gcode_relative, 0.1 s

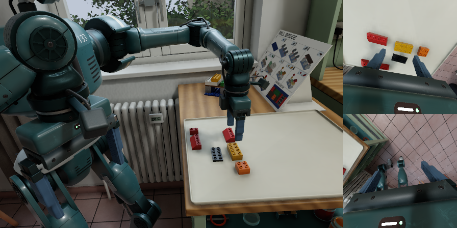R 376 -179 1075, 0 0 -100, 0 -100 0, 110. L 470 254 941, 0 1 -100, 56 -83 -1, 74. Base. Camera 636 -314 1315, -50 73 -47, 84 53 -9

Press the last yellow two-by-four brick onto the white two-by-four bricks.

T2 G91 G1 X1.5 Y-3.5 Z-8.2
